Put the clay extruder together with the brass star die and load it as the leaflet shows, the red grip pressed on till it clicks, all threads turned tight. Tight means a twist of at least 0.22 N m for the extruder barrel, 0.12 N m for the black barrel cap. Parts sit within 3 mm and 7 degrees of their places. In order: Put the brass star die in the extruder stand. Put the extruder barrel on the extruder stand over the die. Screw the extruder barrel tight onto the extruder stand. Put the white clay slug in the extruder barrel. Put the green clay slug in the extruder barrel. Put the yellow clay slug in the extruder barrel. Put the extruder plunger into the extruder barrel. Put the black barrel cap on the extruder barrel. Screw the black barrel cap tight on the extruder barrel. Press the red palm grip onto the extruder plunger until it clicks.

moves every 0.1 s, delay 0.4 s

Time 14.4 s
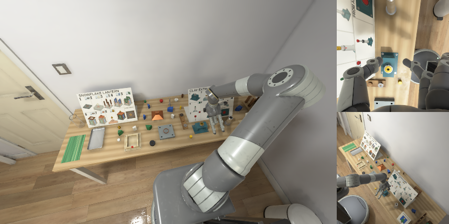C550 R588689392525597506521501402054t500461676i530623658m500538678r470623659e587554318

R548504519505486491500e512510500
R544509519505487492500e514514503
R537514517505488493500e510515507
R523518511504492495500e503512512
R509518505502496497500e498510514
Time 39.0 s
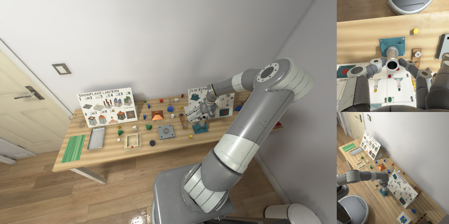C550 R571689393500600500400500503029t500471675i530622659m500523678r470623658e581552322

R500499500500554500500t500518494i500492505r500492505
R500499500500553500500i500492505r500492505e486496504
R500499499500553500500i500492505r500492505
R500499499500554500500i500492505r500492505
R499499499500553500500i500492504
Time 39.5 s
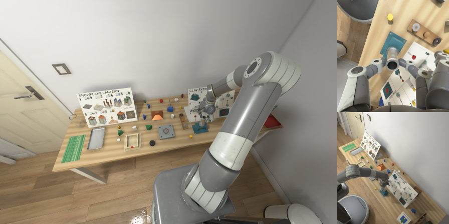C550 R571690394500600500450500587027t500473675i530609668m500523677r470611668e572549325

R499499499500553500500
R499499499500553500500
R499499499499553500500i500497501m500472488
R499499499499554500500e484499505
R499500499500554500500
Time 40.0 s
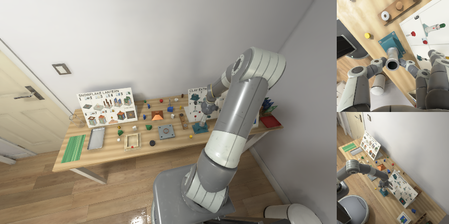C550 R571690394500600500548500588027t500473675i530598675m500523677r470600675e563546328

R498499499500553500500
R498499500500553500500
R498500500500553500500
R498499500500554500500
R498499500500554500500
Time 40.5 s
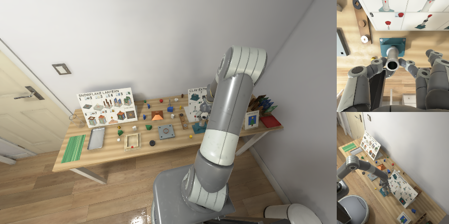C550 R571690394500600500600500503027t500473675i530594676m500523677r470599675e553546331

R498499500500553500500e482503505
R498499500500553500500
R499499500500553500500
R499499501500553500500
R499499501500553500500
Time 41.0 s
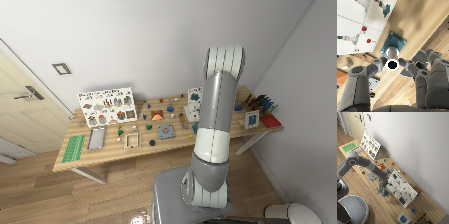C550 R571690393500600500554500416027t500473675i530594676m500523678r470599675e542547335

R499499501500552500500e480507506
R499499501500543500500
R499499501500533500500
R499500500499529500500e474512508
R499500500499528500500e456524513
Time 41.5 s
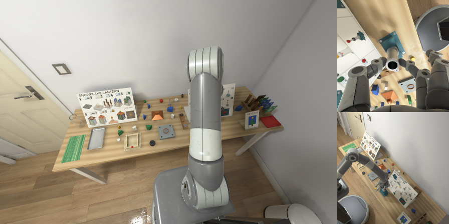C550 R571690393500600500456500410027t500473675i530594676m500523678r470599675e530549338

R499500500500525499500e447534515
R500500500500523499500e446543514
R500499501500517500500e459538511
R500499501500508500500
hold
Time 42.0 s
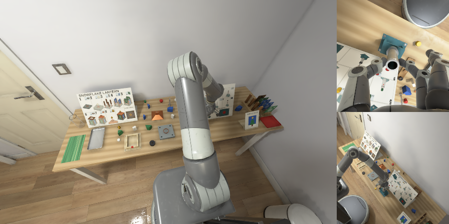C550 R571690393499600500412499453027t500473675i530594676m500523677r470599675e516556342

hold
Rt500514495m500478492e496503500
R500499500500498500500t500505499m500492498e494506501
Rt500499500m500501500e494506501
R500500500500496500500t500498500m500502500e494507501
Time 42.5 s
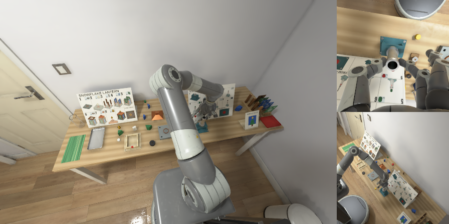C550 R571690393499600500404499473027t500473675i530594676m500523678r470599675e500570347

R500500500500485499500t500497500m500503500e493508501
R500500500500472500500t500496500m500503500
R500500499500460500500t500494500i500514493m500506500r500512492
R501500499500451500500t500496500i500517491r500519488
R500500499500447500500t500498500i500517490r500519487
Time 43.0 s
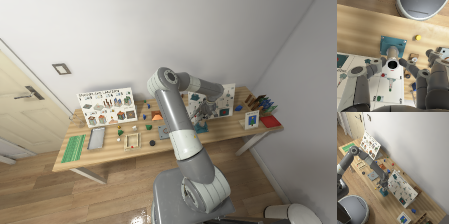C550 R571689394500600500405500469031t500471676i530594676m500526678r470599675e497573348

R500500500500447500500i500516489r500514490
R500500500500447500500i500513490e527477493
R500499500500447500500i500511492
R501499500500447500500r500505496
R500500500500448500500r500505496
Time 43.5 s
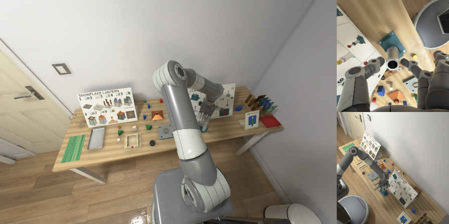C550 R571690393500600500464500407043t500465676i530611667m500532678r470618663e504566346

R500500500500448500500
R500499499500447500500
R500499500500447501500
R500500500500448501500r500502498
R500500500500448500500
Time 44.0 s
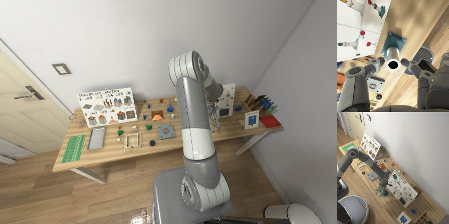C550 R571690394500600500552500415043t500465676i530624657m500532678r470623659e517555342

R500499500500447500500
R500499500500447500500
R500500500500448500500r500503497
R500501499500448501500
R500500499500447501500
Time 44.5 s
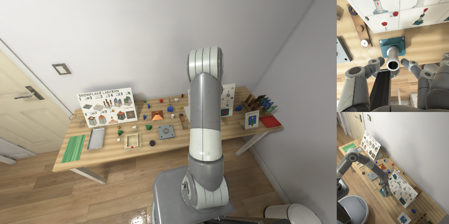C550 R571690393500600500599500510043t500465676i530624657m500532678r470623659e530549338

R500499500500447500500
R500500500500447500500
R500500500500448500500
R501500500500448500500
R500499500500448500500
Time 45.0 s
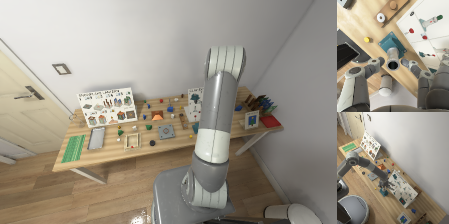C550 R571690393500600500543500590043t500465676i530624657m500532678r470622659e542546335

R500499500500447500500
R500500500500447500500
R500501500500448500500
R500500500500448500500
R500500500500449500500
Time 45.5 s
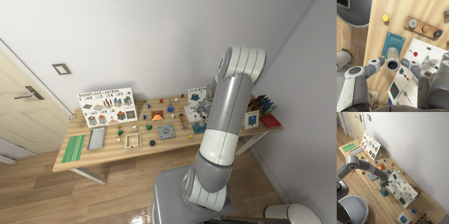C550 R571690393500600500446500584043t500465676i530624657m500532678r470622659e552546331

R500500500500456500500
R500500500500467500500
R500500500500482500500
hold
hold
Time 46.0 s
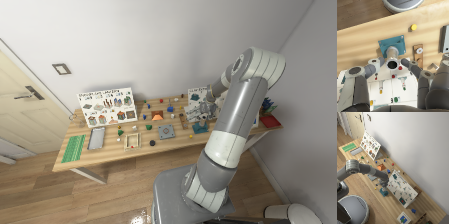C550 R571690394500600500400500501043t500465676i530624657m500532678r470622659e563546328

Rt500504500m500496500r500502498
Rt500505500m500495500
R500500500500501500500t500505500m500495500
R500500500500502500500t500505500m500495500
Rt500505500m500495500
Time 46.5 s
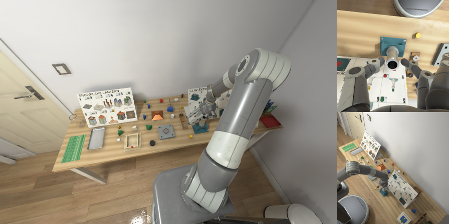C550 R571690393500600500403500477043t500466676i530624657m500532678r470622659e566547327

R500500500500503500500t500501500m500495500
R500500500500515500500t500503499m500495498
R500500500500528500500t500510496i500496503m500484494r500500499
R500500500500540500500t500518493i500493506m500474489r500496503
R500500500500550500500t500520493i500493506m500472488r500493505
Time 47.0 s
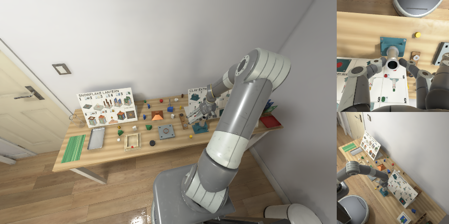C550 R571690393500600500402500480031t500471676i530624657m500526679r470621660e565547327

R500499500500553500500i500492506m500472488r500494505
R499499499500553500500i500492506r500496503
R499499499500554500500i500492506
R499499500500554500500i500492505r500498501
R499499500500553500500i500492505
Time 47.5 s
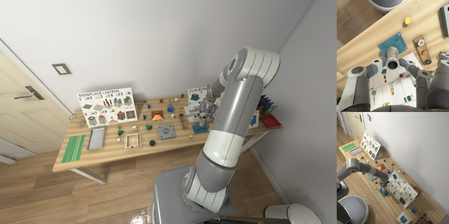C550 R571690394500600500412500547028t500473675i530618663m500524677r470612668e560546329

R499499500500553500500
R499499500500553500500i500493504r500496502
R499499500500553500500r500495503
R499499500500554500500r500495503
R499499500500554500500i500497501r500495503
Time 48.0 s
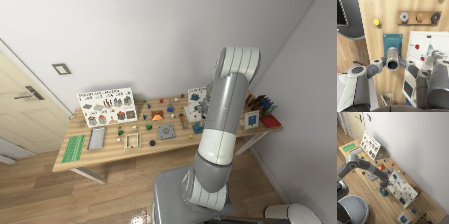C550 R571690393500600500495500600028t500473675i530606671m500524677r470608670e550546332

R499499500500553500500
R499499500500553500500i500498501
R499499500500553500500i500497501
R499499500500553500500
R499499500500554500500
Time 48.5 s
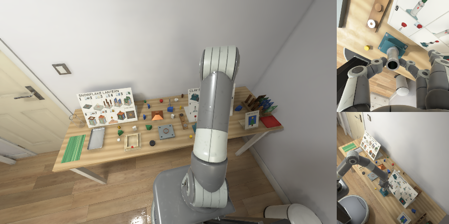C550 R571690393500600500583500555028t500473675i530599675m500524677r470602674e539547336

R499499500500554500500
R499499500500553500500
R499499500500553500500
R499499501500553500500
R499499500500554500500
